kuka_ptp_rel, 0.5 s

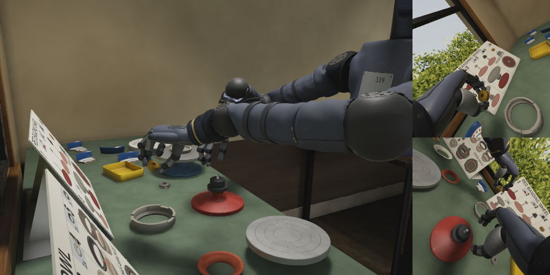R joints 51 46 -52 119 55 -71 14, 509 -125 137, 10 -2 -99, 71 70 5, 55, tips 15 12 124, 23 82 125, 6 82 125, -10 41 65, -22 39 59. L joints 83 32 -94 95 22 -41 71, 675 29 178, 45 -19 -88, -79 38 -48, 22, tips 15 -27 124, 24 -64 125, 6 -64 125, -10 -43 56, -22 -42 51. Torso joints 676. Base. Camera 644 800 434, -12 -96 -24, -99 12 0

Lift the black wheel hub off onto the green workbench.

R: PTP_REL {A1 -4.87, A2 -2.84, A3 -3.17, A4 -3.75, A5 -4.04, A6 3.17, A7 2.22}
R: GRIP(55.2)
L: PTP_REL {A1 -11.78, A2 1.14, A3 6.57, A4 -3.48, A5 -26.59, A6 4.73, A7 6.90}
L: GRIP(6.6)
SET_torso({t1 2.1})
